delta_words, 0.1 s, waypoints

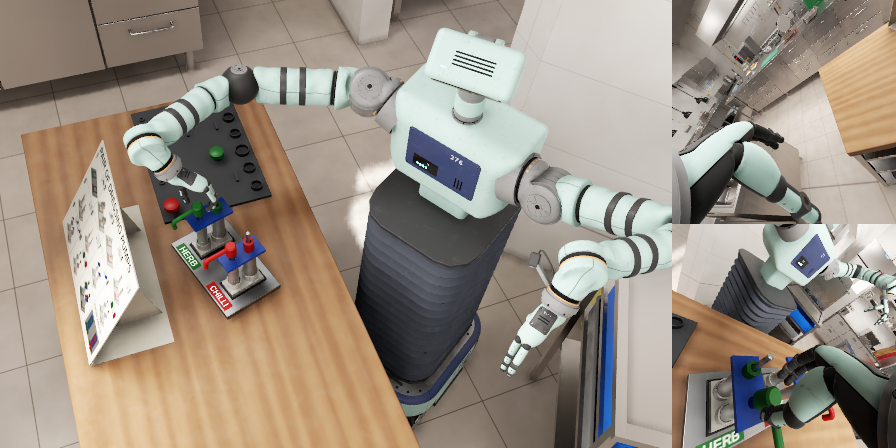R -237 1340 1031, 0 100 -1, 97 -1 -23, 40, tips 12 12 105, 17 64 106, 3 65 106. L 406 1178 596, 0 100 0, 62 0 79, 81, tips 13 10 103, 18 -89 104, 3 -90 105. Base. Camera 1544, 5 81 59, 100 -6 0

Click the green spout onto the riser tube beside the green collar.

R right 13 up 8 near 4 tipaway 0 open 1t500500500i500501500m500501500 L right 0 tipaway 0 B500500500
